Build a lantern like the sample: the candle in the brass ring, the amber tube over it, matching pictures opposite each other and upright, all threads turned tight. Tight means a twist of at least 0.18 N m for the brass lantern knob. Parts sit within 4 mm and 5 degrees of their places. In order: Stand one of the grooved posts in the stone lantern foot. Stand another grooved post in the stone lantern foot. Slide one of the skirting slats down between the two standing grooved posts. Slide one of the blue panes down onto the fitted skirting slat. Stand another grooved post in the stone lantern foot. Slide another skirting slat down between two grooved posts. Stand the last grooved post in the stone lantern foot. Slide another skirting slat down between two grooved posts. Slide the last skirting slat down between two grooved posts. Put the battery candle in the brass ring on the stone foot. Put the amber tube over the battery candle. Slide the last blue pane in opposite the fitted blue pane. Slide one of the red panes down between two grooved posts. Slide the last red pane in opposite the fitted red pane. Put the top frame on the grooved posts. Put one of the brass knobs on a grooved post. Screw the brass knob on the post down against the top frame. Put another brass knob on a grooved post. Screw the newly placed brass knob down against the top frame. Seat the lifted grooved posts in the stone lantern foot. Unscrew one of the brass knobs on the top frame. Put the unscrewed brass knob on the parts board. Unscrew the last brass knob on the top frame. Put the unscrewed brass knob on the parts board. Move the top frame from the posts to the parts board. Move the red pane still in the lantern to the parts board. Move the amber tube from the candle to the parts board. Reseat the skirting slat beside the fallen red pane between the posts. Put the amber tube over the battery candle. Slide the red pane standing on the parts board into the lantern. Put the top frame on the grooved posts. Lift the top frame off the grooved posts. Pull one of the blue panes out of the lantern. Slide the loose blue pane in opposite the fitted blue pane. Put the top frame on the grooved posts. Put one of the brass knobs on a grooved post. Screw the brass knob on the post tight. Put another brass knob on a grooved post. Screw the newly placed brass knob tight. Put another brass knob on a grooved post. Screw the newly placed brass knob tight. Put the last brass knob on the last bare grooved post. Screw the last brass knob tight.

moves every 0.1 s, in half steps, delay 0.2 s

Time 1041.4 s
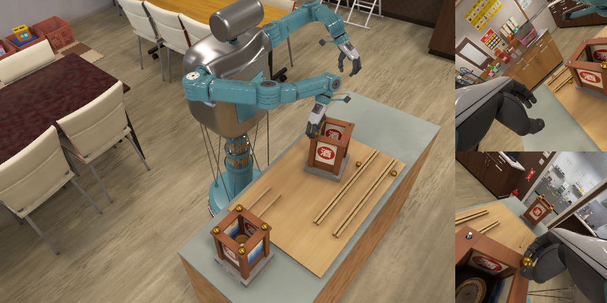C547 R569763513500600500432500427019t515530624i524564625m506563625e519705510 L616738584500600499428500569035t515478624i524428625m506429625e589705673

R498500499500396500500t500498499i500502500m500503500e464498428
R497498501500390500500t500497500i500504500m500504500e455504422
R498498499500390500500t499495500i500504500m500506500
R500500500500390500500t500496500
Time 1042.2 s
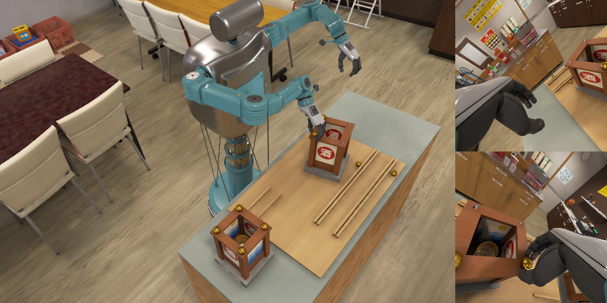C547 R569763513500600500553500415032t515523624i524570625m506571625e503702484 L616738584499600499428500569035t515478624i524428625m506429625e589705673

R498500499500394500500
R498502499502402501500e452494470
R501500498502410501500t500501500
R503498497502418501500t501506499i499497499m500498499e484494492
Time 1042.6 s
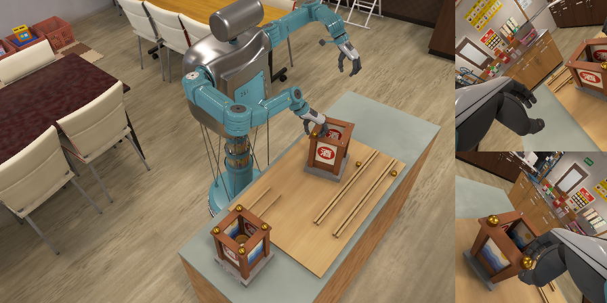C547 R568763513500600499598500480033t515523624i524571625m506571625e488701472 L616738584499600499428500569035t515478624i524428625m506429625e589705673

R503500497502424501500t500501500i499500500m500500501
R503500497500424500500t500505500i500498500m500498500
R503500499501420498500t500501501i500498501m500498501e515574506
R502500501501416498500t500503500i500496500m500495500e529592518
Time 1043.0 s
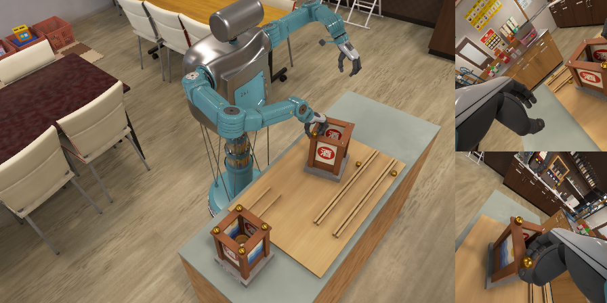C547 R568763513499600500592501540029t515526624i523569625m506570625e484700470 L616738584500600499428500569035t515478624i524428625m506429625e589705673

R498502499500440500500t500503500i500495500m500495500e522570520
R499500502500476500500i500498499m500498499
R500500500498522499500t500508498i500496499m500497498
R498500499498562499500t501513496i499494498m500495497
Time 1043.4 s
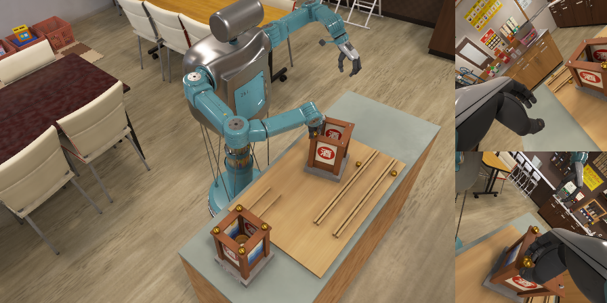C547 R568763512500600500559500581023t515528624i524567625m506566625e488716473 L616738584500600499428500569035t515478624i524428625m506429625e589705673

R498500499500584500500t502515495i499493498m500494498
R499500502500588500500i499492498
R499500502500586500500i499491498
R499500502502590501500
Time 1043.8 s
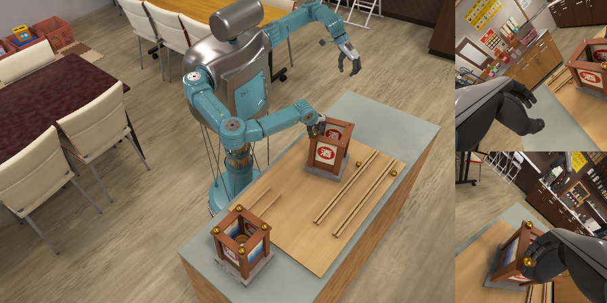C547 R568763512500600499583501556018t514532623i524566625m506564624e484713470 L616738584500600499428500569035t515478624i524428625m506429625e589705673

R501500503503596499500
R502500501501604498500
R502500501500608500500
R502500501500612500500
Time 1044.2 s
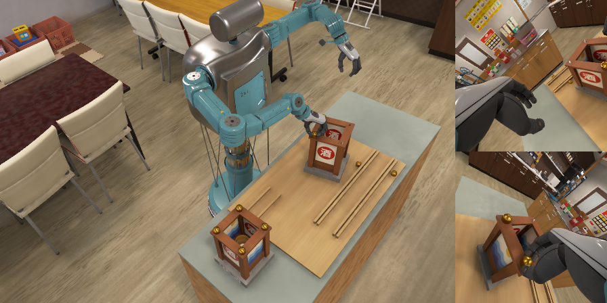C547 R568763513499600500600501493017t514532623i524565625m506563624e485710470 L616738584500600499428500569035t515478624i524428625m506429625e589705673

R502500501499614502500e580510566
R501500503499614502500e580494575
R501500503499612502500e574472579
R502500501499612502500t504513496e564482579
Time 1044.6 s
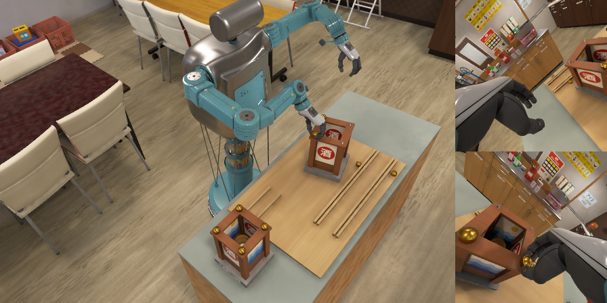C547 R568763513500600501564500423017t514532623i524565625m506563624e499712481 L616738584500600499428500569035t515478624i524428625m506429625e589705673

R500500500499614502500e555492580
R500500500500612500500e545480576
R501500498500610500500e542466579
R501500498500590500500t502508498i499496499m500498499e532476566
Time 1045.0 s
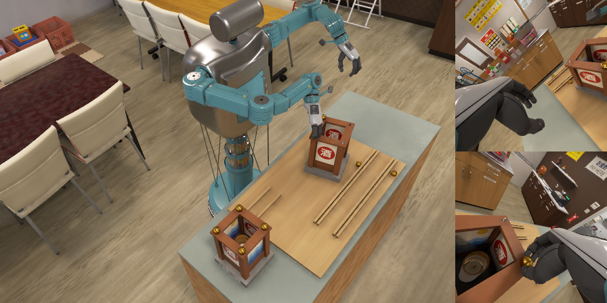C547 R568763513500600501487501401017t515532623i524564625m506563624e513709497 L616738584500600499428500569035t515478624i524428625m506429625e589705673

R501498498500546500500t500501500i500499500m500499500
R499500497500490500500t500499500i500501500m500501500
R499500497500434500500t500499500i500502500m500502500e481492456
R498500499500400500500t500499500i500502500m500503500e467496431
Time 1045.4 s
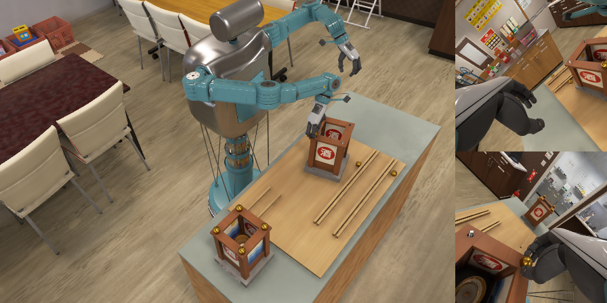C547 R569763513500600500433500426018t515531624i524565625m506563624e519705509 L616738584499600499428500569035t515478624i524428625m506429625e589705673

R499500502500390500500t500498500i500503500m500503500e459506424
R500500500500390500500t500497500i500503500m500504500
R500500500501390498500t500497499m500502500
R498500499500388500500t500497500i500502500m500502500
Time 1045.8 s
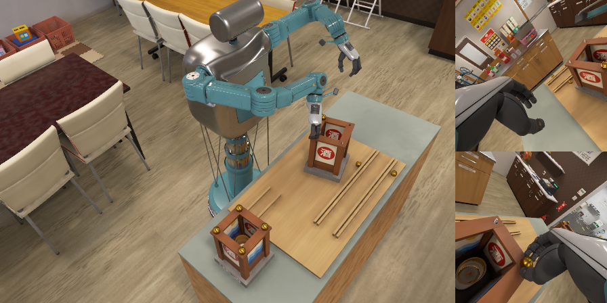C547 R568763513499600500478500402023t515529624i524567625m506566624e513704497 L616738584499600499428500569035t515478624i524428625m506429625e589705673

R497498501500388500500t500497501m500502501
R498500499502390501500e426490432
R498500499502390501500i499501500
R498500499500392500500t501499500m500501500e431496451
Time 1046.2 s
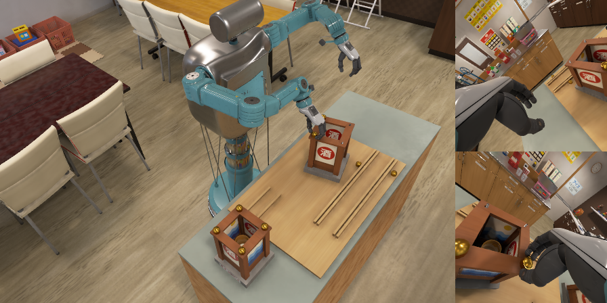C547 R568763513500600499556500417029t514525623i524570625m506569624e500701482 L616738584499600499428500569035t515478624i524428625m506429625e589705673

R500500500500400500500
R501500498502406501500t501501500i500498500m500499500
R501502496502416501500t500506499m500498500e480490490
R503500497502424501500t500501500
